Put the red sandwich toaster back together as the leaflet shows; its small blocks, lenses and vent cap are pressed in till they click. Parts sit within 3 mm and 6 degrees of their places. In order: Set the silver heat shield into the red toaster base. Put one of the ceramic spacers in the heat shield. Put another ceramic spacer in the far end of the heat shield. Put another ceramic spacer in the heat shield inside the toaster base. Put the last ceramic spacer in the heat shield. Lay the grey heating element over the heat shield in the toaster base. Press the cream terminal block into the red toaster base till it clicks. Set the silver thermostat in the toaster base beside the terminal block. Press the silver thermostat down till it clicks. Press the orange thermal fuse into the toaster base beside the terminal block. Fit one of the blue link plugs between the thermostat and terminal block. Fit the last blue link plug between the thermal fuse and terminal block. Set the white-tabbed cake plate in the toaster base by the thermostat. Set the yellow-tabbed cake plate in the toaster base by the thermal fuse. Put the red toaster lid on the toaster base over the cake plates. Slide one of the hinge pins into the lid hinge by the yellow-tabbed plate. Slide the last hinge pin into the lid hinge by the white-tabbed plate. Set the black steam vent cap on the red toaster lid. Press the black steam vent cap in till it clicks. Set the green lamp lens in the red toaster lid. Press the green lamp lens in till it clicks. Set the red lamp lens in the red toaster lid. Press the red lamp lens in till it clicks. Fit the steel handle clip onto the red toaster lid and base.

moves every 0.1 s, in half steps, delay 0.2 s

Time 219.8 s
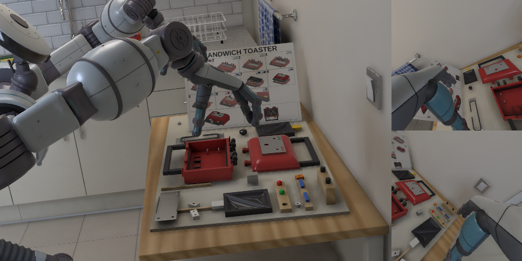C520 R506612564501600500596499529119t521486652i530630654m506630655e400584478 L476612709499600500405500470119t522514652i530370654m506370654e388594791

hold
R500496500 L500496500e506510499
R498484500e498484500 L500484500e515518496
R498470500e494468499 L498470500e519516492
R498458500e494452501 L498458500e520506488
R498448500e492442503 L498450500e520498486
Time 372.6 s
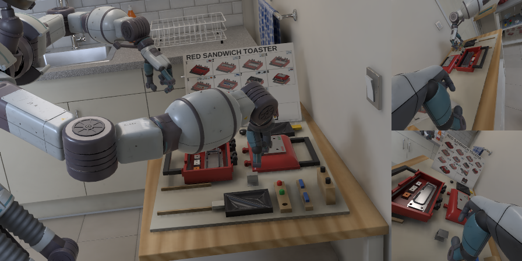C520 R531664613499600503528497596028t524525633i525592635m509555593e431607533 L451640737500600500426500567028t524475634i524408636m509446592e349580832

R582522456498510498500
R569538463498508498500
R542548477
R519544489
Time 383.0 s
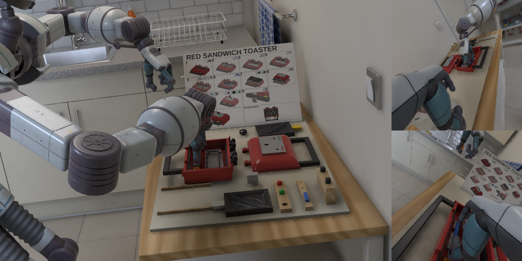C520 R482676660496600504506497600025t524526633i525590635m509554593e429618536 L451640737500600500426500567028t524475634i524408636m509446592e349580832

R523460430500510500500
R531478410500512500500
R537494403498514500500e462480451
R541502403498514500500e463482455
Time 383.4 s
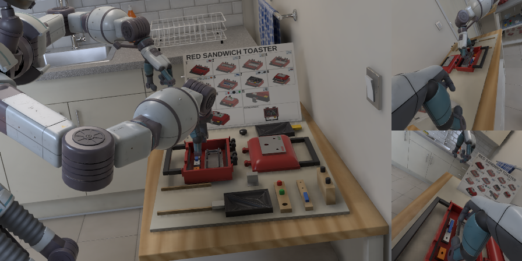C520 R485666651497600504510497599027t524525633i525592635m509554593e426612530 L451640737500600500426500567028t524475634i524408636m509446592e349580832

R547500407498512498500e467486463
R555500412498512500500e474488472
R562500416498514500500
R568502421498514500500
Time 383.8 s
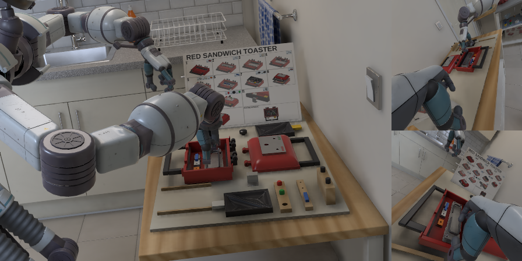C520 R494665630498600503519497598027t524524633i525592635m509554593e418609521 L451640737500600500426500567028t524475634i524408636m509446592e349580832

R574500427498514498500
R577500432498514498500
R579502436498514498500e513494511
R583500438498514498500e521492516
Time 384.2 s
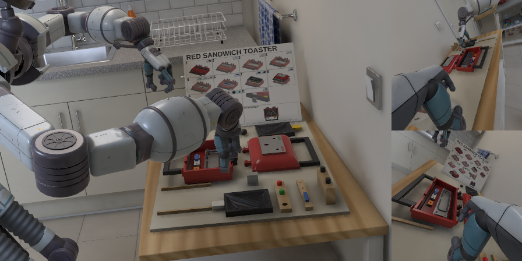C520 R508665613499600503529498596028t524524633i525592635m509554593e416608519 L451640737500600500426500567028t524475634i524408636m509446592e349580832

R587498438498514498500e526494522
R587500440498514498500e530496526
R589498442498514498500e532494532
R587500442498514498500e535496537
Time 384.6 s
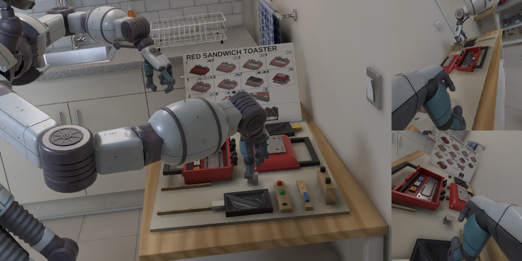C520 R526665599499600503539498592028t524524633i525592635m509554593e421607522 L451640737500600500426500567028t524475634i524408636m509446592e349580832

R586500444498514496500e539496541
R580516448498514498500e539500545
R570528455498512498500
R544540471
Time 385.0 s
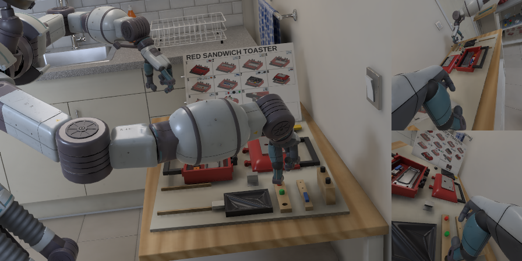C520 R544665586500600503548498588028t524524633i525592635m509554593e428607530 L451640737500600500426500567028t524475634i524408636m509446592e349580832

R521538486
R506526496
R502508500
hold
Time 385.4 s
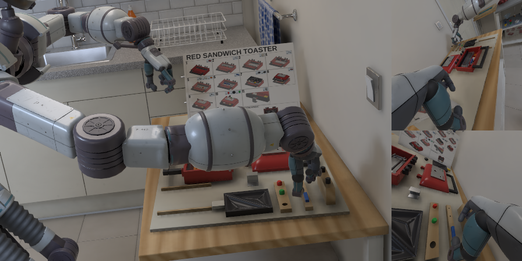C520 R554673578500600502553498585028t524524633i525592635m509554593e434609539 L451640737500600500426500567028t524475634i524408636m509446592e349580832

hold
hold
R500502500500492500500
R500502502500482500500
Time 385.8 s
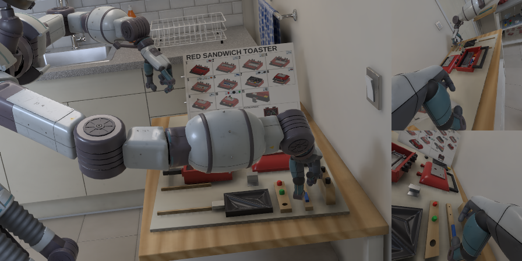C520 R555673578501600502553498585028t524524633i525592635m509554593e434609539 L451640737500600500426500567028t524475634i524408636m509446592e349580832

R502502502498472500500
R502500502498466500500
R502500504500462500500
R502502502500462500500
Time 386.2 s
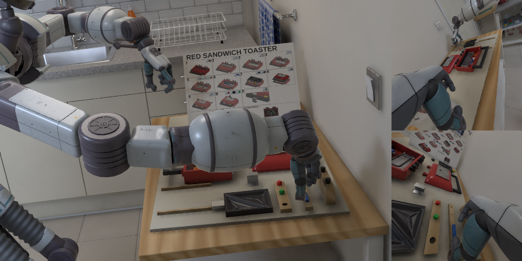C520 R555674578501600501542498591028t524524633i525592635m509554593e437609543 L451640737500600500426500567028t524475634i524408636m509446592e349580832

R502502502498466502500
R502502502498472502500
R502506502498480502500
R500510502498488500500
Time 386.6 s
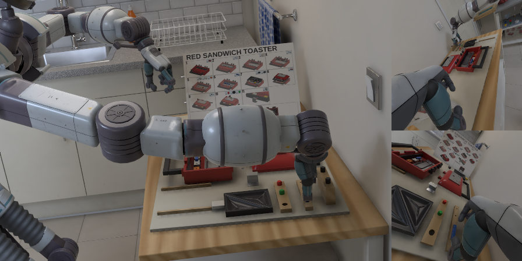C520 R555674579501600502516498599028t524524633i525592635m509554593e446607557 L451640737500600500426500567028t524475634i524408636m509446592e349580832

R500516502
R500520498
R500514498
hold
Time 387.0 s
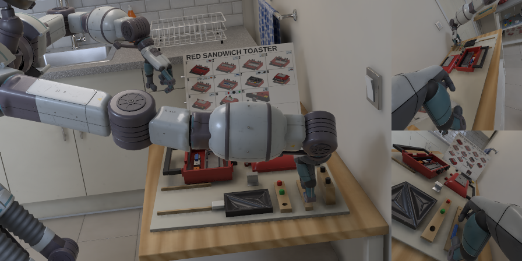C520 R555677579501600501506499600028t524524633i525592635m509554593e450605567 L451640737500600500426500567028t524475634i524408636m509446592e349580832

hold
hold
Rt500502500i500498500
Rt500505500i500495500
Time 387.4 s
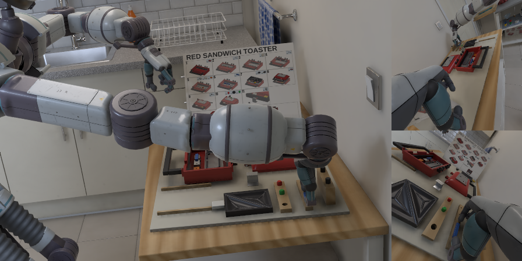C520 R555678579501600501506499600028t524524633i525592635m509554593e451605569 L451640737500600500426500567028t524475634i524408636m509446592e349580832

Rt500505500
Rt500504500i501495500
Rt500499500i501495500
Ri500499500
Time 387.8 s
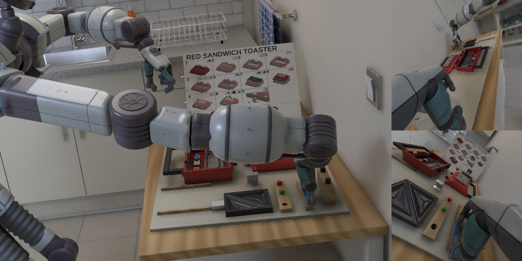C520 R555678579501600501506499600022t524528634i525587635m509554593e451605569 L451640737500600500426500567028t524475634i524408636m509446592e349580832

R500502502t500503499i500497499m500500499
Rt501504499i500499499m500500497
Rt501505499i501497499
R500500500m500500497
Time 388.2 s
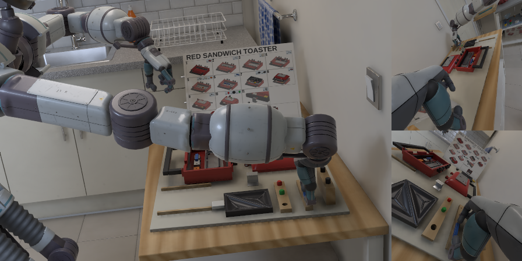C520 R555678579501600501506499600022t524527634i525585635m509554592e451605569 L451640737500600500426500567028t524475634i524408636m509446592e349580832

R500498502t501505499i501495499m500500497
R500496502t500505498
R500494502t500506498i500494498m500500498
R500488502
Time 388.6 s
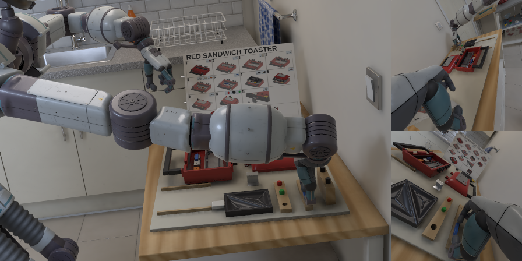C520 R555678579501600501506499600021t524528634i526586636m509554588e450605568 L451640737500600500426500567028t524475634i524408636m509446592e349580832

R500480502t501507497i501493497m500500498
R498472504
R491470507t500508497i501492497m500501498
R477478518e473504434
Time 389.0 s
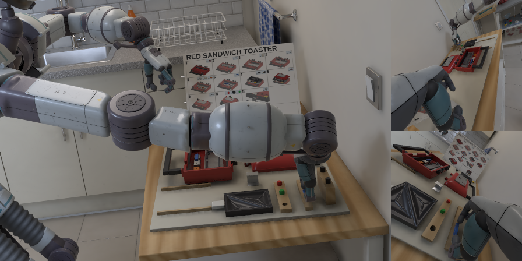C520 R555675579501600501506499600021t525528634i525586636m509554586e450605566 L451640737500600500426500567028t524475634i524408636m509446592e349580832

R462486531t500509497i502490496m500500498
R442488548
R427486561
R421484570t501510496i502489495m500501498e448514424
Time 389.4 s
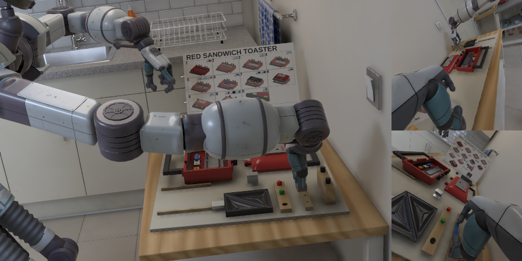C520 R549670585501600500506500600021t524529634i525586636m509555584e444606553 L451640737500600500426500567028t524475634i524408636m509446592e349580832

R418484574e456508439
R416486574502498502500t501512496i502488495m500501498e462506451
R416486572e465506459
R418486572t501513496i502487495m500500498e470502466
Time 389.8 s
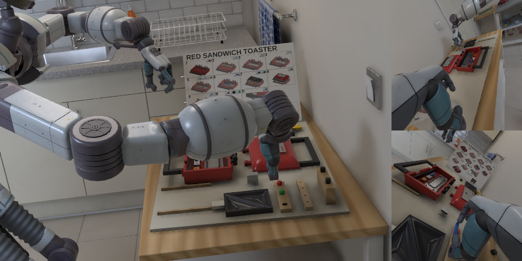C520 R532667600501600500506500600021t524529634i526586635m509555582e433609537 L451640737500600500426500567028t524475634i524408636m509446592e349580832

R418486572e476502472
R418486574t501514495i501486494e478502476
R418486574502498500500e483502483
R418486572e487500487
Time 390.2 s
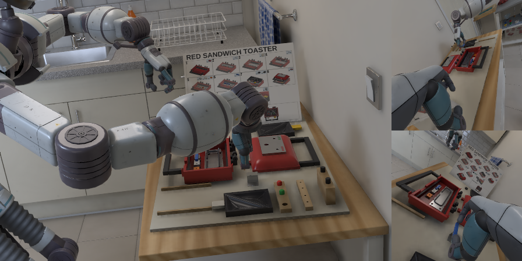C520 R515664616501600500505500600021t524529634i526586636m509556580e426609529 L451640737500600500426500567028t524475634i524408636m509446592e349580832

R420486574e493500491
R420488574e496500496
R420496572502498502500e498504500
R429516565e500512504
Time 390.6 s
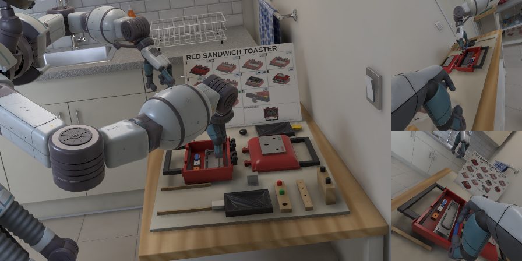C520 R498661632502600500505499600021t524529634i525586635m509556580e423609526 L451640737500600500426500567028t524475634i524408636m509446592e349580832

R440542554
R461552535
R481548517
R496532504
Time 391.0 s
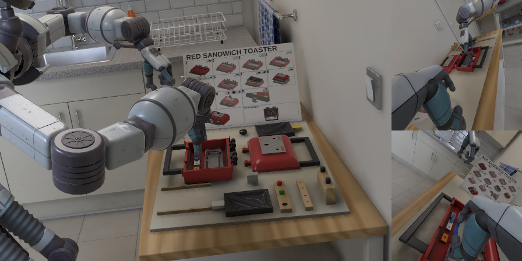C520 R483666645501600501504499600021t524529634i525586635m509556580e423611527 L451640737500600500426500567028t524475634i524408636m509446592e349580832

R500514500
hold
hold
hold
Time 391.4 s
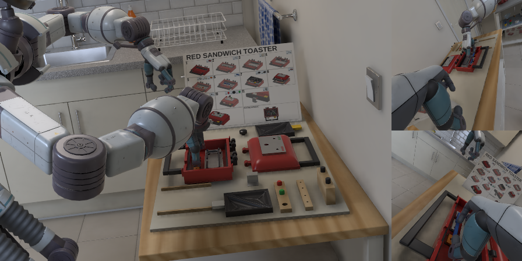C520 R482672646501600501504499600021t524529634i525586635m509556580e423615527 L451640737500600500426500567028t524475634i524408636m509446592e349580832

R500502498502502504500
R502504496505504510500
R502506496505504512500
R502506496503504510500
hold
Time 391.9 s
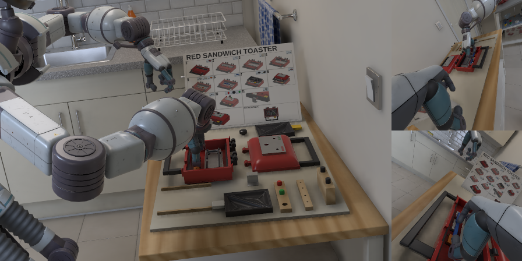C520 R482673646496600504506497600021t524529634i525586635m509556580e422616527 L451640737500600500426500567028t524475634i524408636m509446592e349580832

hold
hold
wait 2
R500500500500500498500
R498500500498500496500
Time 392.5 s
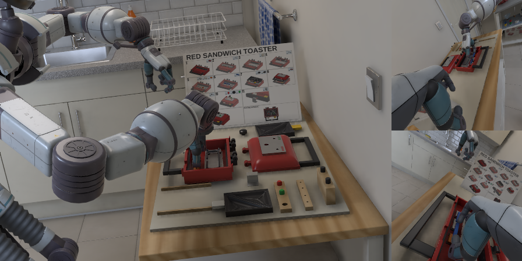C520 R482673646493600504507496600021t524529634i525586635m509556580e422617528 L451640737500600500426500567028t524475634i524408636m509446592e349580832

R496502500498500496500
R498504500
R500506500500500498500
R502508502
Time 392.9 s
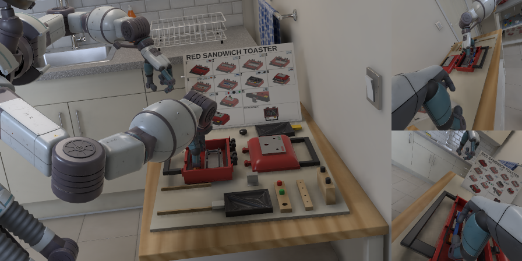C520 R482673646495600504507497600021t524529634i525586635m509556580e422617527 L451640737500600500426500567028t524475634i524408636m509446592e349580832

R500510502
R500510500
R500506500
hold
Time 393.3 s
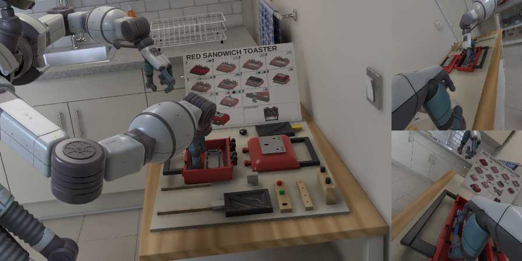C520 R482675646496600504507497600021t524529634i525586635m509556580e421617527 L451640737500600500426500567028t524475634i524408636m509446592e349580832

hold
Rt500507498i501493498m500500499
R500500500t500499500i500499500m500501500
Ri500501500m500500501e502492498
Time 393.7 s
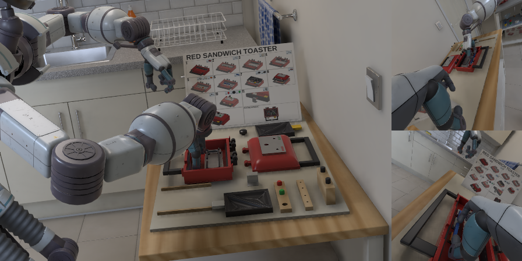C520 R482676646496600504507497600021t524529634i525586635m509556580e421618527 L451640737500600500426500567028t524475634i524408636m509446592e349580832

R500498498m500500501
R500496498t500499500i500502500
Rt500499500i500503500m500499504
R500498500m500499508
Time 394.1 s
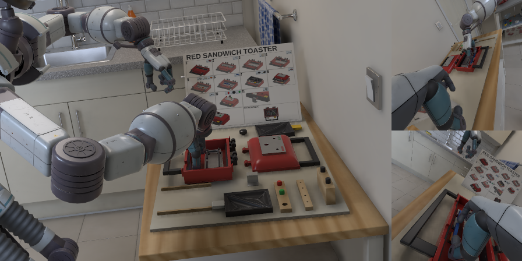C520 R482675646496600504507497600023t524528634i525586636m509556580e422617527 L451640737500600500426500567028t524475634i524408636m509446592e349580832

Rt500500499m500499509
Rm500500507
Rm500500505
hold
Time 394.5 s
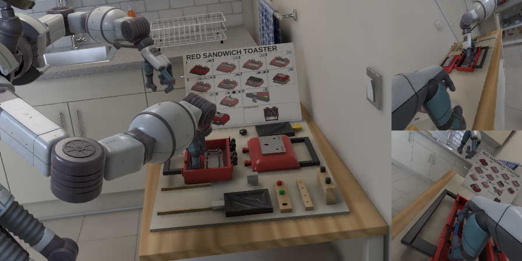C520 R482675645496600504507497600024t524527634i525589636m509554587e422617527 L451640737500600500426500567028t524475634i524408636m509446592e349580832

hold
R500482500
R500462500
R500446500
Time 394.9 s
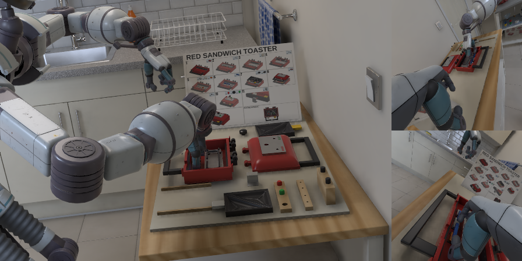C520 R482675645496600504507497600024t524527633i525589636m509554592e422617527 L451640737500600500426500567028t524475634i524408636m509446592e349580832

R498442500
R500452498
R502464498
R500480500
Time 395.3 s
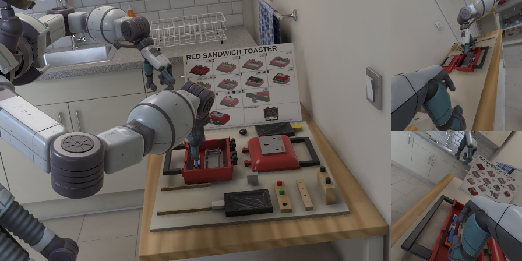C520 R482665646496600504507496600024t524527633i525589636m509554592e422613526 L451640737500600500426500567028t524475634i524408636m509446592e349580832

R500494500
hold
hold
hold
Rt500498505i499504506m499500506
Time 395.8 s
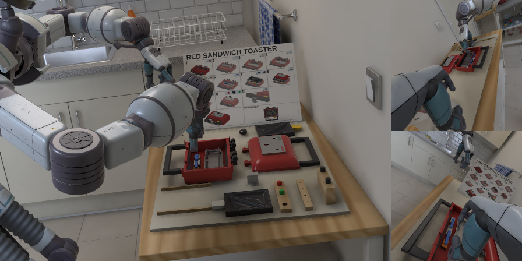C520 R482660645496600504507496600024t524527633i525589636m509554592e423611526 L451640737500600500426500567028t524475634i524408636m509446592e349580832

Rt500487515i500517516m499502525
Rt502471519i502531518m497527550
Rt501466513i504530511m497567553
Rt499474504i505521501m498564534
Rt496487500m500546511
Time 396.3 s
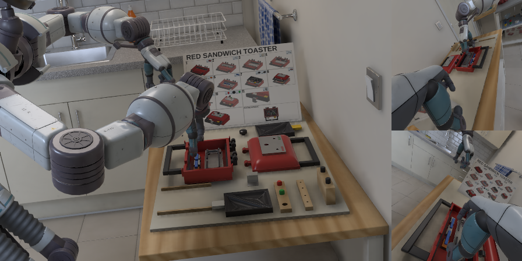C520 R482660645496600504507496600063t525507651i525615654m506566633e423611526 L451640737500600500426500567028t524475634i524408636m509446592e349580832

Rt497494499i502503499m501521500
hold
hold
hold
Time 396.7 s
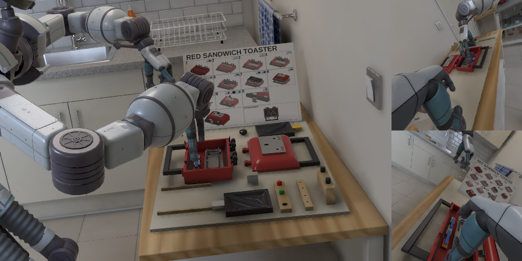C520 R482660645496600504507496600119t522487652i529625655m506628655e423611526 L451640737500600500426500567028t524475634i524408636m509446592e349580832

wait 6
R502484494t500504501i500499500m500496500e500484496
R509472485500502500500t500507502m500498500
R523480462500506500500t499503501m500496500
R535500440498508500500
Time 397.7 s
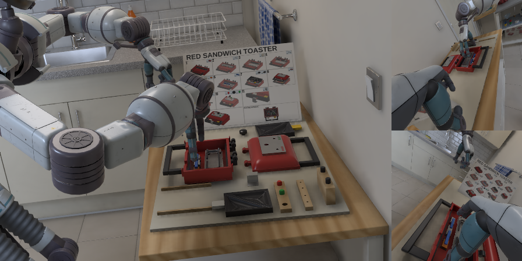C520 R482659645496600504507496600119t522487652i530626655m506629654e423610526 L451640737500600500426500567028t524475634i524408636m509446592e349580832

R546508423498510498500
R552510416498510498500
R555512414498512500500e478492476
R553514414498512500500e480490478
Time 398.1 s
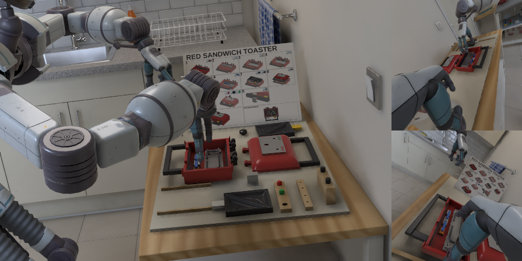C520 R489657633497600503513497599112t521490653i529621656m506626654e419608521 L451640737500600500426500567028t524475634i524408636m509446592e349580832

R553512414498512498500e479492480
R553510412498510496500e483494485
R553512414498510498500e487496487
R553514414498512498500e491498491
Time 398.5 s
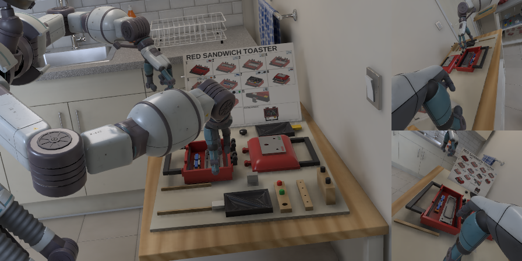C520 R500659614497600503521498598112t521490653i529621656m506626654e414607516 L451640737500600500426500567028t524475634i524408636m509446592e349580832

R555512414498512498500e492498493
R555512414498512498500
R548520421496512498500
R541526431496510498500
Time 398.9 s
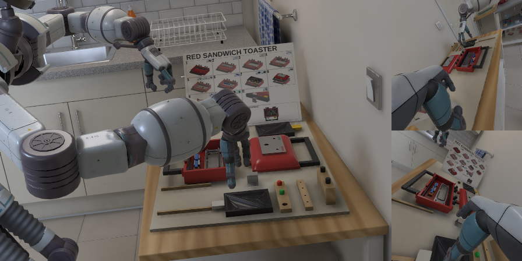C520 R512662595499600502529498596112t521490653i529621656m506626654e412606514 L451640737500600500426500567028t524475634i524408636m509446592e349580832

R528534454498506498500
R516536477
R504522494
hold
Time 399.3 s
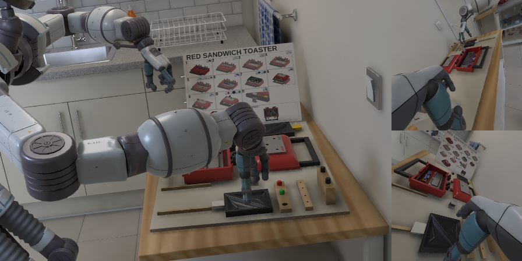C520 R520667580500600501536499593112t521490653i529621656m506626654e412608515 L451640737500600500426500567028t524475634i524408636m509446592e349580832

R500498500
R500500500
hold
hold
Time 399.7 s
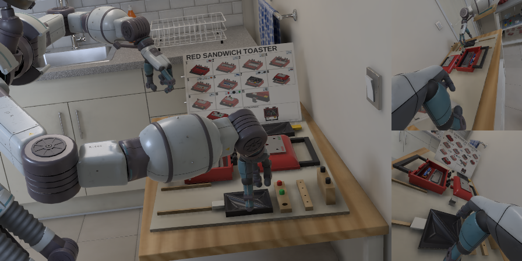C520 R521670579500600501536499593112t521490653i529621656m506626654e412609515 L451640737500600500426500567028t524475634i524408636m509446592e349580832

hold
R502500502500492500500
R504500506500484500500e517496513
R503502512500476500500
R505502514500470500500
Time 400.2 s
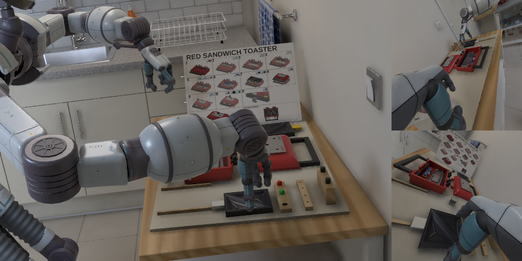C520 R521670579501600501534499594112t521490653i529621656m506626654e412610516 L451640737500600500426500567028t524475634i524408636m509446592e349580832

R503506512500468502500
R505502510500470500500
R503504508498478500500
R502506506498486500500
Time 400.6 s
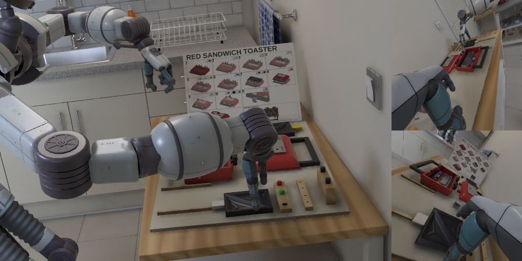C520 R522671582500600501514499599112t521490653i529621656m506626654e418610521 L451640737500600500426500567028t524475634i524408636m509446592e349580832

R500512504
R500518502500498502500
R500522500
R500522500500500500500
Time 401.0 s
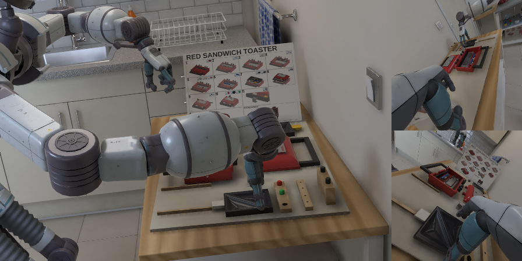C520 R522673583501600501502499600112t521490653i529621656m506626654e421611525 L451640737500600500426500567028t524475634i524408636m509446592e349580832

hold
Ri501508497
R500500498i501509497
Ri501510496
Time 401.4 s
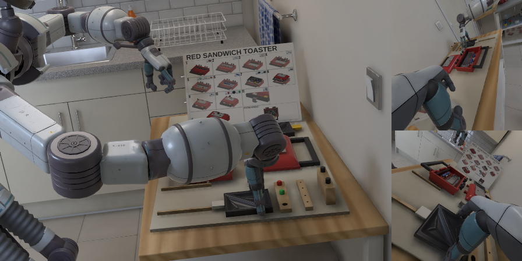C520 R522676584500600501501499600113t521490653i529621656m506626654e422613526 L451640737500600500426500567028t524475634i524408636m509446592e349580832

Ri500503499
hold
Rt500503500i500499499m500496500
Rt500505500i500500499m500494500
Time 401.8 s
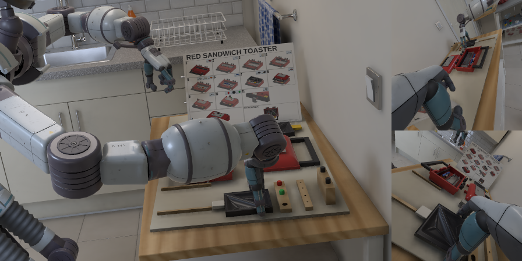C520 R522677583500600500502500600114t521490653i530624655m506626654e422613526 L451640737500600500426500567028t524475634i524408636m509446592e349580832

Ri500504499m500494500
Rt500499500i500507498m500494500
Rt500499500i500506498m500494500
Rt500517502i500494501
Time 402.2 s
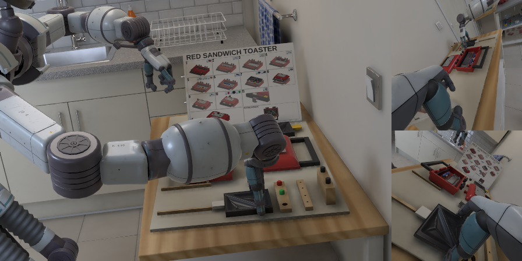C520 R522677583500600501502499600107t521494653i530623656m506620654e422613526 L451640737500600500426500567028t524475634i524408636m509446592e349580832

Rt501535502i499482504m500491501
Rt502548499i499475503m500487500
Rm500484500
hold
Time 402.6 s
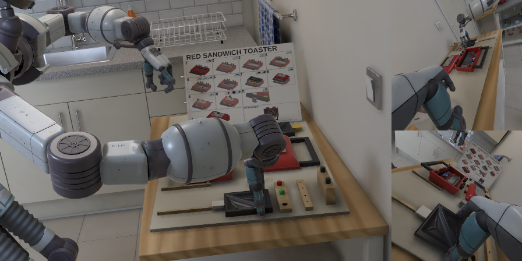C520 R522676583500600501501499600102t521497654i529620656m506619654e422613526 L451640737500600500426500567028t524475634i524408636m509446592e349580832

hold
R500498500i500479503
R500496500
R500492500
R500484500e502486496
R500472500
